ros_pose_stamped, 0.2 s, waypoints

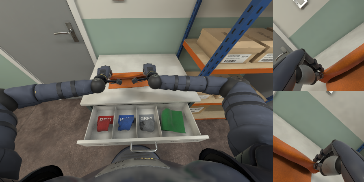R 623 -111 875, 54 0 -84, 84 1 54, 0, tips 14 40 125, 21 55 127, 1 51 125, -12 47 122, -28 49 109. L 622 134 875, 54 -2 -84, -84 2 -54, 0, tips 13 -39 125, 22 -53 126, 1 -51 126, -13 -47 122, -28 -49 109. Base. Head -5 52. Camera 125 -6 1310, 61 -5 -79, -9 -100 0
right_pose: {position: {x: 0.6229, y: -0.1110, z: 0.8748}, orientation: {x: 0.676, y: 0.681, z: 0.198, w: 0.201}}
right_gripper: {position: 0.0000}
right_thumb: {thumb_x: 0.0140, thumb_y: 0.0403, thumb_z: 0.1248}
right_index: {index_x: 0.0215, index_y: 0.0545, index_z: 0.1268}
right_middle: {middle_x: 0.0013, middle_y: 0.0510, middle_z: 0.1253}
right_ring: {ring_x: -0.0123, ring_y: 0.0469, ring_z: 0.1217}
right_little: {little_x: -0.0279, little_y: 0.0489, little_z: 0.1091}
left_pose: {position: {x: 0.6222, y: 0.1343, z: 0.8746}, orientation: {x: -0.670, y: 0.687, z: -0.204, w: 0.196}}
left_gripper: {position: 0.0000}
left_thumb: {thumb_x: 0.0133, thumb_y: -0.0394, thumb_z: 0.1251}
left_index: {index_x: 0.0221, index_y: -0.0527, index_z: 0.1264}
left_middle: {middle_x: 0.0013, middle_y: -0.0508, middle_z: 0.1260}
left_ring: {ring_x: -0.0127, ring_y: -0.0470, ring_z: 0.1218}
left_little: {little_x: -0.0276, little_y: -0.0490, little_z: 0.1092}
base: {forward: 0.0000, left: 0.0000, turn_left: 0.000}
head: {pan: -0.088, tilt: 0.907}

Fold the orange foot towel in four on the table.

right_pose: {position: {x: 0.6152, y: -0.1113, z: 0.8668}, orientation: {x: 0.675, y: 0.680, z: 0.202, w: 0.205}}
right_thumb: {thumb_x: 0.0203, thumb_y: 0.0785, thumb_z: 0.1043}
right_index: {index_x: 0.0190, index_y: 0.0306, index_z: 0.1160}
right_middle: {middle_x: 0.0046, middle_y: 0.0401, middle_z: 0.1195}
right_little: {little_x: -0.0278, little_y: 0.0488, little_z: 0.1091}
left_pose: {position: {x: 0.6135, y: 0.1341, z: 0.8665}, orientation: {x: -0.669, y: 0.686, z: -0.207, w: 0.199}}
left_thumb: {thumb_x: 0.0204, thumb_y: -0.0789, thumb_z: 0.1044}
left_index: {index_x: 0.0185, index_y: -0.0283, index_z: 0.1151}
left_middle: {middle_x: 0.0046, middle_y: -0.0389, middle_z: 0.1195}
left_ring: {ring_x: -0.0127, ring_y: -0.0469, ring_z: 0.1218}
left_little: {little_x: -0.0275, little_y: -0.0485, little_z: 0.1091}
head: {pan: -0.086, tilt: 0.907}
